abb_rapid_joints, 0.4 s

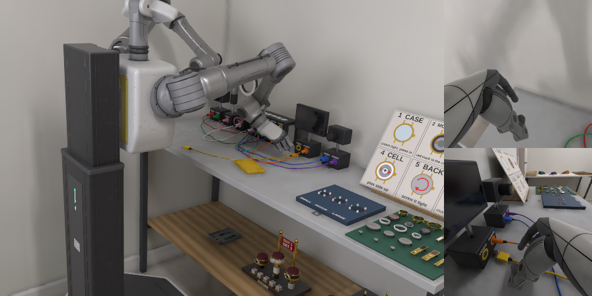R joints 104 22 -118 81 -103 86 9, 678 -112 37, 58 -7 -81, -11 -99 1, 18, tips 16 27 122, 17 75 123, 7 47 80, -11 43 71. L joints 120 58 -122 124 -84 100 36, 453 322 193, 44 37 -82, 65 -76 1, 17, tips 16 -28 123, 17 -74 124, 7 -47 80, -11 -43 71. Torso joints 634. Base. Camera -717 -1392 655, 60 73 -32, 78 -62 6
T_ROB_R: MoveAbsJ [103.5,22.5,-117.6,80.6,-103.2,85.5,8.9], vmax, fine, tool0;
T_ROB_R: g_MoveTo 17.6;
T_ROB_R: Set_thumb [15.8,27.0,121.8];
T_ROB_R: Set_index [17.5,74.9,123.5];
T_ROB_R: Set_middle [6.6,46.7,79.6];
T_ROB_R: Set_ring [-11.1,43.2,71.1];
T_ROB_L: MoveAbsJ [120.5,58.4,-122.3,123.5,-83.5,100.1,36.3], vmax, fine, tool0;
T_ROB_L: g_MoveTo 16.7;
T_ROB_L: Set_thumb [15.9,-28.0,122.7];
T_ROB_L: Set_index [17.3,-74.5,123.7];
T_ROB_L: Set_middle [7.0,-47.3,80.2];
T_ROB_L: Set_ring [-10.8,-43.2,71.0];
Set_torso [634.3];
Set_base [0.0,0.0,0.0];

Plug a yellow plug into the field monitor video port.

T_ROB_R: MoveAbsJ [103.3,22.4,-117.6,79.9,-103.0,85.6,8.5], vmax, fine, tool0;
T_ROB_R: g_MoveTo 16.5;
T_ROB_R: Set_thumb [15.8,28.0,121.8];
T_ROB_R: Set_index [17.4,74.0,123.4];
T_ROB_R: Set_middle [6.6,46.8,79.8];
T_ROB_R: Set_ring [-11.1,43.6,70.6];
T_ROB_L: g_MoveTo 16.2;
T_ROB_L: Set_thumb [16.6,-28.5,122.8];
T_ROB_L: Set_index [17.6,-74.0,123.6];
T_ROB_L: Set_middle [7.0,-47.3,80.3];
T_ROB_L: Set_ring [-10.8,-43.1,70.3];
Set_base [0.2,0.0,0.0];
